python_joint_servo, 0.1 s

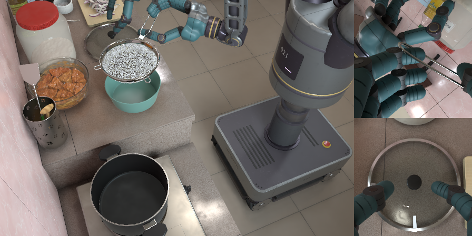R joints 33 37 7 106 113 -5 -60, 761 -478 963, 50 1 -87, 2 -100 0, 69, tips 0 -50 232, 37 164 206, 0 47 234, -37 164 206. L joints -35 75 -6 122 -9 -99 -67, 633 -327 1087, 75 -66 8, 58 59 -57, 58, tips 0 98 232, 37 7 217, 0 11 215, -37 11 215. Torso joints 191. Camera 1001 792 1958, -24 -54 -80, -92 39 1
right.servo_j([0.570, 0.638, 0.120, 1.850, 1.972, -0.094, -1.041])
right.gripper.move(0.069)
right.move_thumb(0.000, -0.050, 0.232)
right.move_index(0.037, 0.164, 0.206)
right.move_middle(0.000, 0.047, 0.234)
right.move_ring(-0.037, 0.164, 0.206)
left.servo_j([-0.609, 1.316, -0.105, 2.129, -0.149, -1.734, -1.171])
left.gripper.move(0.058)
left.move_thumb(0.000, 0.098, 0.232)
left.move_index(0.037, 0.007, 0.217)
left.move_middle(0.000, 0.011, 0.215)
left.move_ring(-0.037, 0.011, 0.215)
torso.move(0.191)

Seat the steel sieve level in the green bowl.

right.servo_j([0.569, 0.638, 0.118, 1.851, 1.971, -0.093, -1.039])
left.servo_j([-0.629, 1.361, -0.138, 2.101, -0.143, -1.750, -1.231])
left.gripper.move(0.043)
left.move_thumb(0.000, 0.082, 0.234)
left.move_index(0.037, 0.011, 0.217)
left.move_ring(-0.037, 0.012, 0.215)
